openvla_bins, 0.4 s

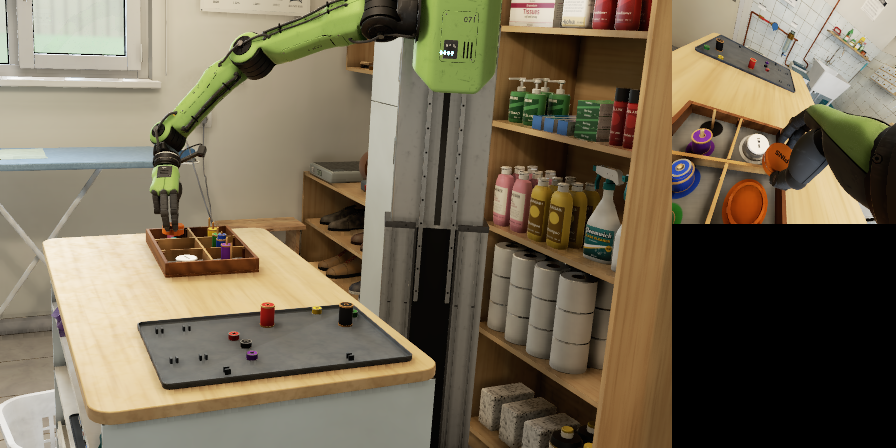R -383 -1 1930, 4 98 17, 3 17 -99, 43, tips 14 16 125, 25 74 125, 7 75 125, -10 43 56. Base. Camera 574, 5 -97 -24

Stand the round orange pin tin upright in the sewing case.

127 141 165 133 163 132 76 128 128 128 128 128 128 128 128 128 128 128 128 128 128 128
